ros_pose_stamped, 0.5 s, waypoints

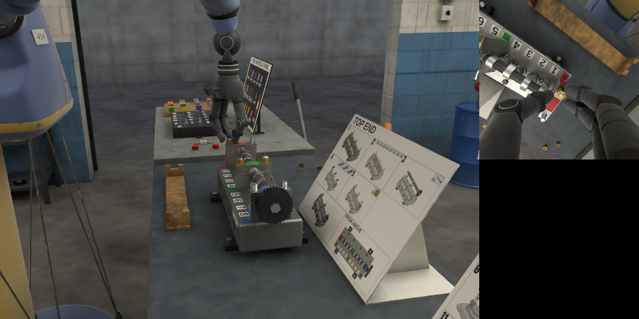R 667 -121 184, 1 0 -100, -56 83 0, 18, tips 0 -21 176, 15 19 178, -15 20 178. Base. Camera 561 -1335 513, 10 94 -31, 99 -11 -2
pose: {position: {x: 0.6666, y: -0.1207, z: 0.1836}, orientation: {x: -0.294, y: 0.956, z: 0.000, w: 0.003}}
gripper: {position: 0.0182}
thumb: {thumb_x: 0.0000, thumb_y: -0.0211, thumb_z: 0.1764}
index: {index_x: 0.0152, index_y: 0.0192, index_z: 0.1781}
middle: {middle_x: -0.0152, middle_y: 0.0200, middle_z: 0.1785}
base: {forward: 0.0000, left: 0.0000, turn_left: 0.000}

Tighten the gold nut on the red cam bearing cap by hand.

pose: {position: {x: 0.6671, y: -0.1173, z: 0.1834}, orientation: {x: -0.705, y: 0.709, z: 0.000, w: 0.005}}
gripper: {position: 0.0178}
thumb: {thumb_x: 0.0000, thumb_y: -0.0208, thumb_z: 0.1765}
index: {index_x: 0.0152, index_y: 0.0189, index_z: 0.1781}
middle: {middle_x: -0.0152, middle_y: 0.0195, middle_z: 0.1780}
